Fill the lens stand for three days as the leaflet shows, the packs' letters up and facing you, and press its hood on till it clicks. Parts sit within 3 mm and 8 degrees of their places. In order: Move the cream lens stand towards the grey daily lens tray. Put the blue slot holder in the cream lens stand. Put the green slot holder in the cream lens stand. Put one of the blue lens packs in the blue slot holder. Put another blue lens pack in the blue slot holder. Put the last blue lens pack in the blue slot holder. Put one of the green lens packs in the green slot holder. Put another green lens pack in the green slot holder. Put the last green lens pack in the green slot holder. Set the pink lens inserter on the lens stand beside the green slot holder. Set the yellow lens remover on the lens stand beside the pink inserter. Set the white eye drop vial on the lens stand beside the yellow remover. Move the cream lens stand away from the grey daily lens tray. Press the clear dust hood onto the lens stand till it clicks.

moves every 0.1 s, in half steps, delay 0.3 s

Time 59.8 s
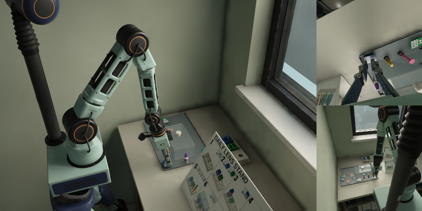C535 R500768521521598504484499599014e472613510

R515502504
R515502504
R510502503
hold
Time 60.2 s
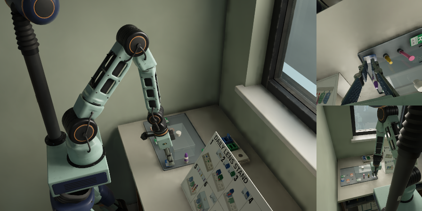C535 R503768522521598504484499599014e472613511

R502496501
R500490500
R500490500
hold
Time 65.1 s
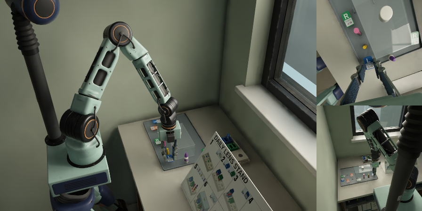C535 R502761523501600501599499515028e456619537

R532456531499456502500e485492496
R549470542499438502500e508502499
R555480550500426500500e523508500
R558490552500424500500e530514501
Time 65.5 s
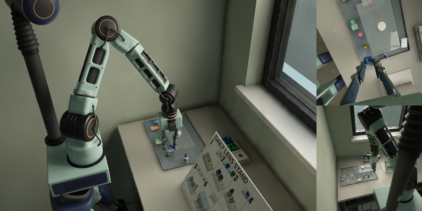C535 R504747525501600500596499526028e446612534

R557494551503424500500e536518500
R557498551503424500500e538520500
R557502554501424498500
R555506552501424498500
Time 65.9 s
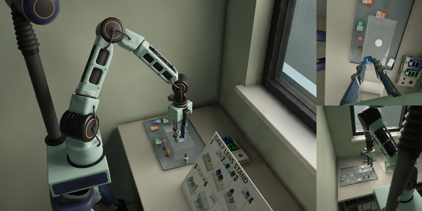C535 R516743536500600499568501573028e450614535

R557508551501424498500
R555510550503424500500
R557514551502424501500
R557518551500424500500
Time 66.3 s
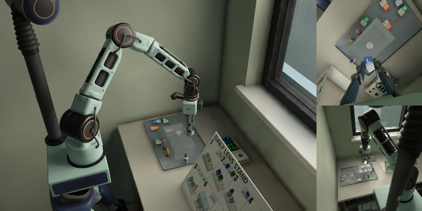C535 R528744547500600499516500599028e458620536

R557522551501424498500
R555530550501424498500e546556506
R553536548503428500500e546564506
R551544549503432500500
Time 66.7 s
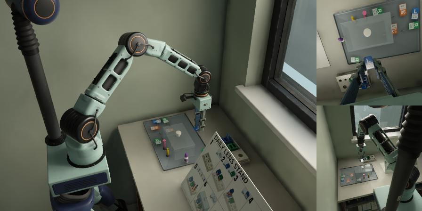C535 R541747559500600499458501591028e469628536

R546550542503440497500
R536558532503450497500
R524560522501466498500
R514550511501482498500
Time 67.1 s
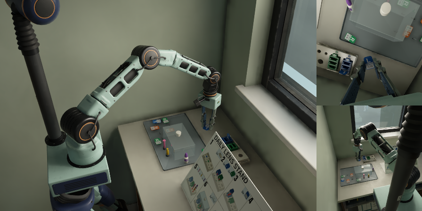C535 R552756570500600499418500557028e480643537

R506538505
R502524501
R498516499
hold
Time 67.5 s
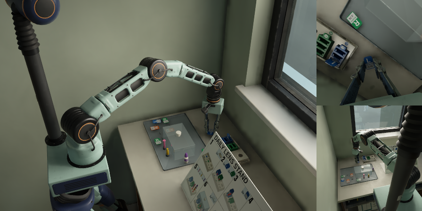C535 R557767574500600500407500537028e487657538

R500502500500500500510
R500500500500500500507
hold
hold
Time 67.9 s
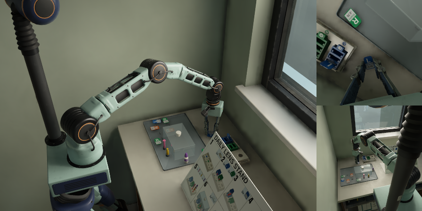C535 R557770574501600500407501537028e487659538

hold
hold
R500488500
R500478500
R501478498507500498500
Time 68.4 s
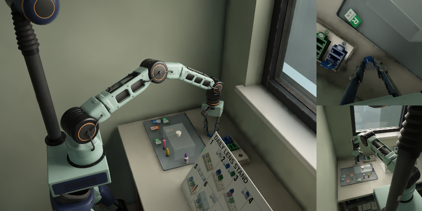C535 R557770574501600500407501537035e487659538

R498488496514500496503
R498490490522500492503
R495494491530500488500
R494496485534500486500
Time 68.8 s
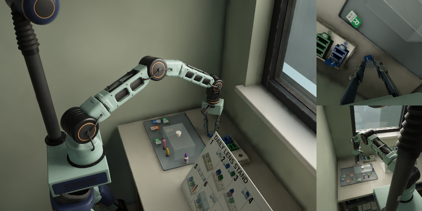C535 R557766573502600504407501537035e487655537

R494498485534500486500
R496500489530500488500
R496502492525500492500
R497504495517498495500
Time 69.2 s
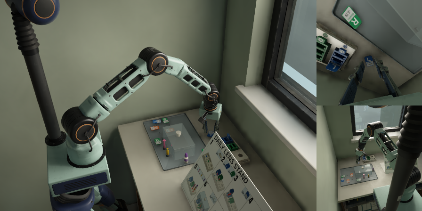C535 R556765571511596526407501537038e488642526

R498504496511498496500
hold
hold
hold
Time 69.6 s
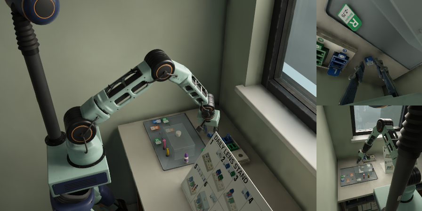C535 R555766569517590541407501537038e494638510

hold
R501506498
R501510498502498501500
R501510498
R501508498
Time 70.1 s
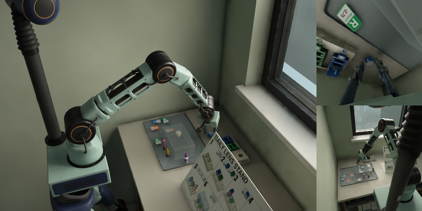C535 R555766569517589542407501537038e495638507

R500510500
R500510500
R500506500
hold
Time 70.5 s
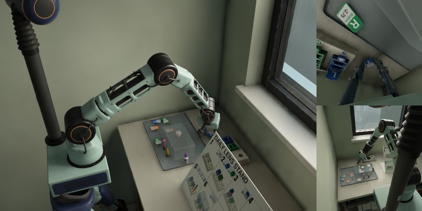C535 R555768569516589543407500536038e496640506

R498500499500500500482
hold
R500500500
hold
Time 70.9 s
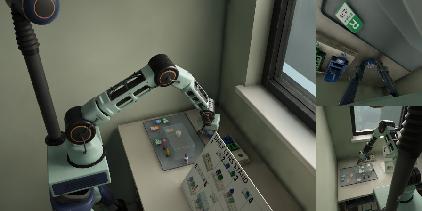C535 R555770569516589543407500536038e497641506

hold
hold
hold
hold
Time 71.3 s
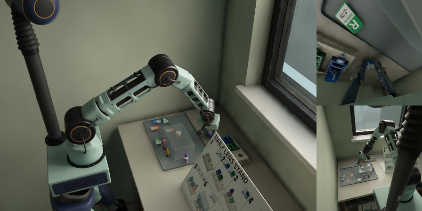C535 R555770569516589543407500536028e497641506

R500490500
R500480500
R501466498498498496500
R503456497498492490500
R505448494495478478500
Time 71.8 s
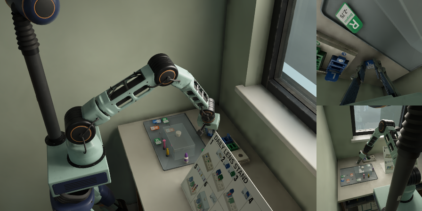C535 R555768569516589543407500536028e497640506

R507444488491464467500
R510450485487454456500
R511460483482450449500
R512470482476448447500
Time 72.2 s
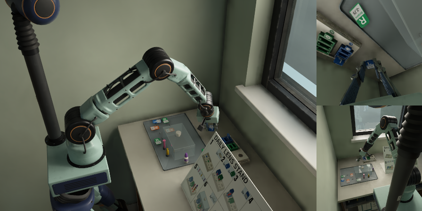C535 R556758567523588542404513524028e493633504

R513478484472448446500
R514484483470448445500
R512488482467450445500e485486516
R512490482462454446500e481490536
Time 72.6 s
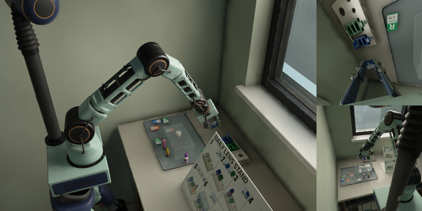C535 R559750563540582541415550483028e489626498

R511494483459458449500e479494555
R512500482455458448500
R512502482452460448500
R512504482451464450500
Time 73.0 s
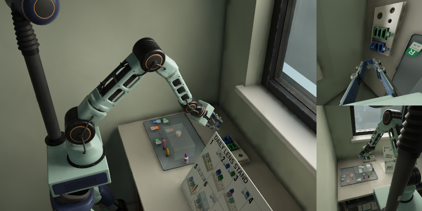C535 R561747560558572538455567441028e486623501

R512506482451468453500e484528577
R512512482448470456500e486538578
R509518482450476460500e473552597
R507520485458482466500e463562606
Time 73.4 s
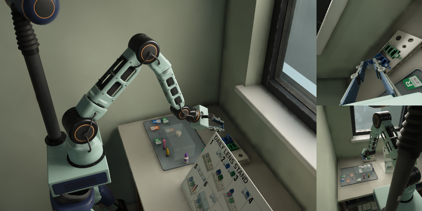C535 R564747556572560534501549413028e481624517

R506518489466486472500e459564598
R506520492475490480500e470560576
R504522495484496487500e481550549
R503514497492500494500e490528525
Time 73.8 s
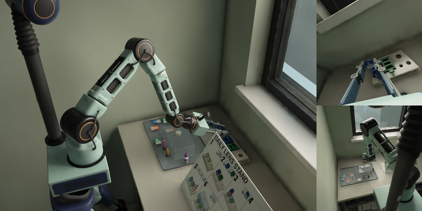C535 R566751552582549530527512405028e475634536

hold
R500500500500500500500
hold
hold
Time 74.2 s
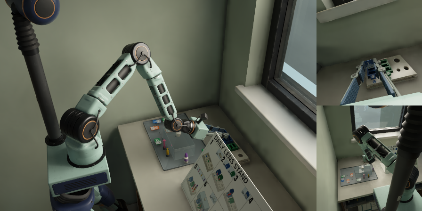C535 R566754552585544528531500405028e471645547

R500506500e498506506
R499510502e496514512
R499510502e490514515
R500510500e492516514
R500508500e495512509
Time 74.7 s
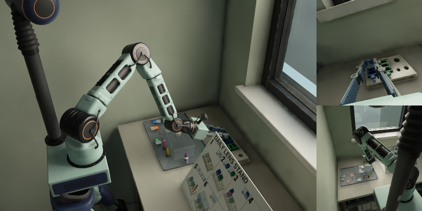C535 R566755552585545528531500405028e470645548

R500508500e501510506
R500510500e503508503
R500510500e503510503
R500510500e504510501
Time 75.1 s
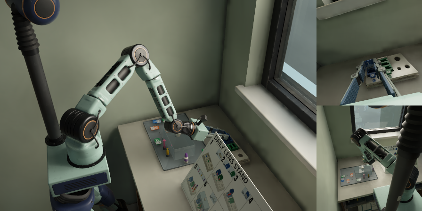C535 R566757552585545528531500405028e469648550

R500508500e500506503
R500508500
R500508500
R500510500
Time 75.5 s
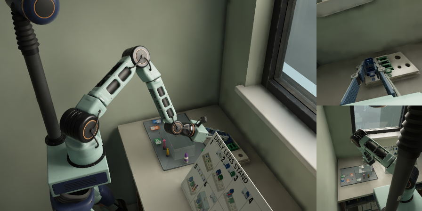C535 R566759552585545528531500405028e470650551

R500510500
hold
R500504500500500503510
R500504500500500503506
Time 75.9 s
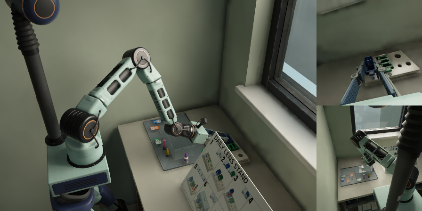C535 R566761552585544528531500405028e470652552

hold
hold
hold
hold
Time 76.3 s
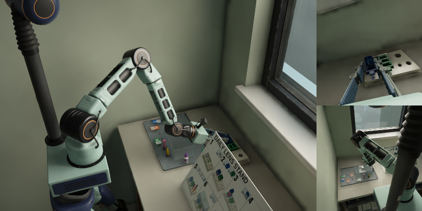C535 R566761552585545528531501405034e470653552

R500488500
R500476500
R500464500
R499458502
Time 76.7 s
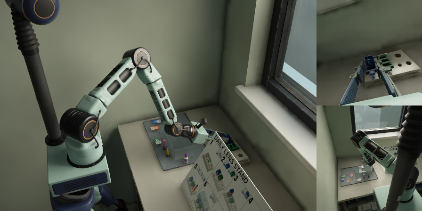C535 R566761552585545528531501405034e470653552

R489452507506502505500
R477448515516504513500
R458452530525510526500
R438458545537514537500
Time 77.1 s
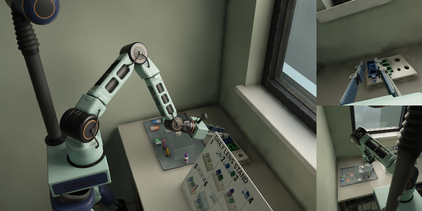C535 R566753552585545528531501405034e468646550

R426468551542518544500
R419476553542524550480
R418486554541526551500
R417492559540528553500
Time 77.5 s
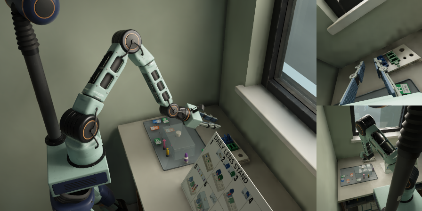C535 R555743560576556533519529406034e463628541

R418498557536530555500
R417502559533532555500
R417506559529534557500
R415510557526536557500
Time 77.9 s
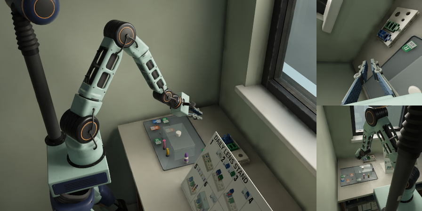C535 R536740572558572538483557419014e459613526

R416514556522538556500
R414520559519540559500
R417528559515540558500
R418536557512540556500
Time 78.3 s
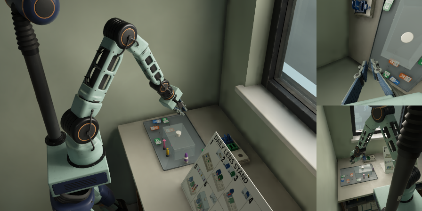C535 R518741584536583542440555442014e461610518

R420544554508538553500
R430550546505534548500e532542531
R445554536503528538500e529544534
R461552525500520526500e531544525
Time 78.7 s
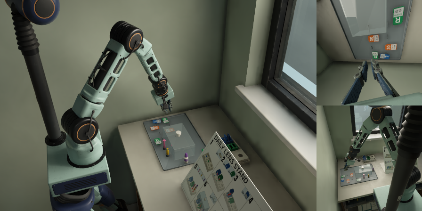C535 R500748596512590543409527470014e466614520

R479544514500510516500e529538515
R492534507501504508500e524530509
R499520502500502503500e514516501
hold
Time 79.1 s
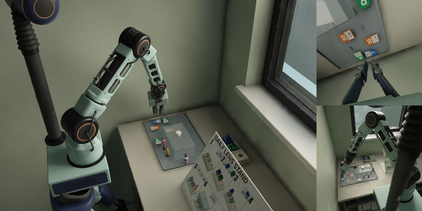C535 R489759603498591542401503489014e472623527

hold
hold
hold
R500504500
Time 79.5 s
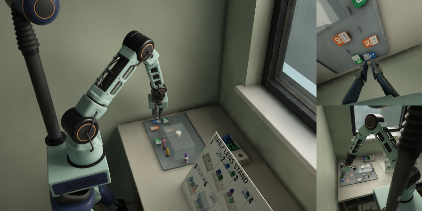C535 R488763603496590542401500490014e475627528

R500510500
R500512500
R500512500
R500510500
R500510500
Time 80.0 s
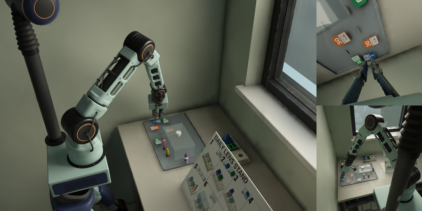C535 R488764603496590542401500490014e476627528

R500508500
R500508500
R500506500
R500504500
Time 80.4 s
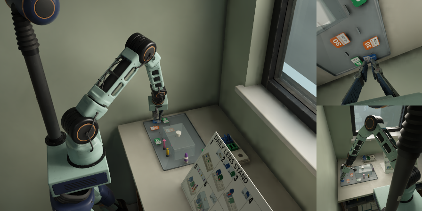C535 R488766603496590542401500490014e477629528

R500500500
hold
hold
hold
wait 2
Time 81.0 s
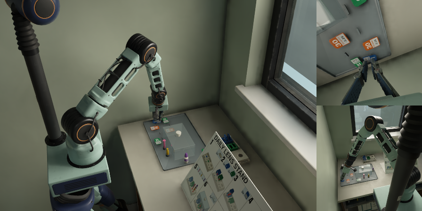C535 R488767603496590543401500490014e478630529

hold
R501502498
R502502494
R506502489
R507502488
R507502488
R507502488
R506502489
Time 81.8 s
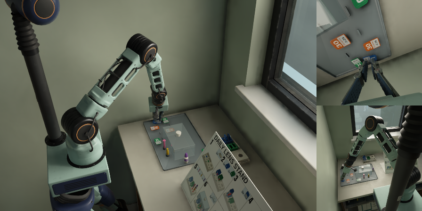C535 R489767602496590543401501490014e478630528

R505502494
hold
R501496498
R500490500
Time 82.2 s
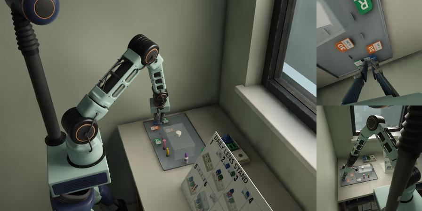C535 R490767600496590543401501490014e480630525

R500490500
hold
hold
hold
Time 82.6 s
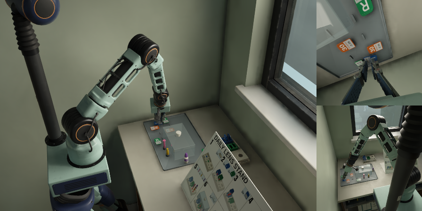C535 R491766599496590543401501490014e479629525

R499496502
R500490503
R500480500497504503500
R500474500497510507500
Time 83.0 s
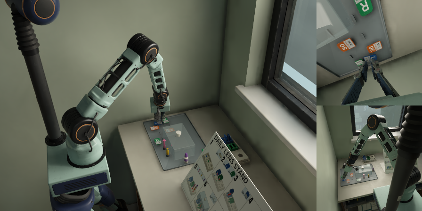C535 R491766599496590542401501490014e479628525

R503472500492520517500
R503472500486532524505
R502474501480544531500
R502480501475550534511
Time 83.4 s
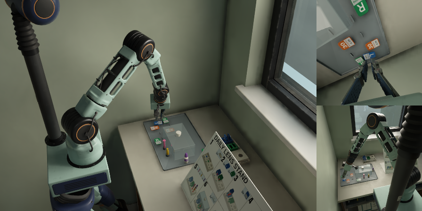C535 R491761599494591541400496496014e476625525

R504488501472554534500
R503494503469554532509
R502498501469556529500
R503502500466556526504
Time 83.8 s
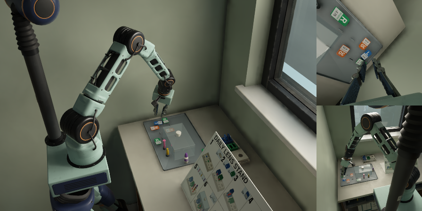C535 R491756600484594530408475531027e466623533

R503506500464556525500
R503510500464556522500
R503514500462554518500
R503518500463550517500
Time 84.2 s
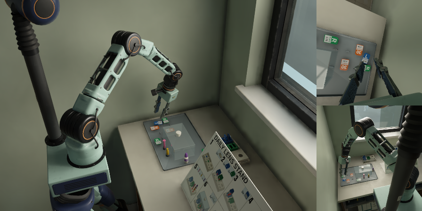C535 R492755600473595515437471572036e463630543

R502522501469540513500
R503524500475532508500
R500526500483522505500
R500526500487514503500
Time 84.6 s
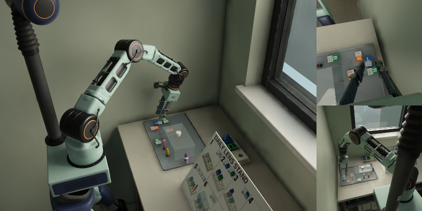C535 R492759600462593501474488596036e464642551

R500516500
R500506500500502500500
R500500500
hold
